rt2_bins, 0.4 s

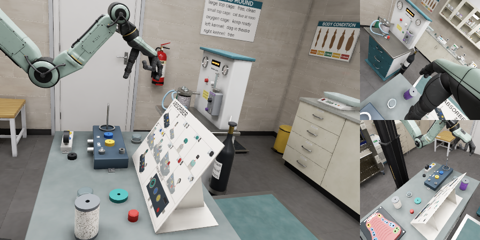R 706 -117 317, 0 0 -100, 100 0 0, 115, tips 19 -13 147, 30 125 149, 8 126 150, -14 48 80. Base. Camera 258 -1109 524, 53 78 -33, 84 -51 15

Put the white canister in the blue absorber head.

0 128 128 128 128 128 128 0 128 128 128 128 128 128 128 128 128 128 128 128 121 129 96
